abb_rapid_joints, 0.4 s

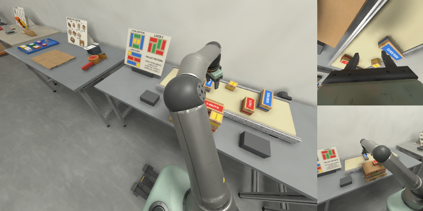R joints -64 43 -67 82 21 64 43, 613 164 130, 29 -30 -91, 66 75 -4, 68. Torso joints 356. Base. Camera -2 189 550, 55 32 -78, 50 -86 0
MoveAbsJ [-64.3,43.0,-67.2,82.0,21.1,63.5,43.2], vmax, fine, tool0;
g_MoveTo 67.8;
Set_torso [356.2];
Set_base [0.0,0.0,0.0];

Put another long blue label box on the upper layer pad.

MoveAbsJ [-51.9,44.0,-55.4,74.5,24.7,59.2,25.4], vmax, fine, tool0;
Set_base [0.0,-0.1,0.0];
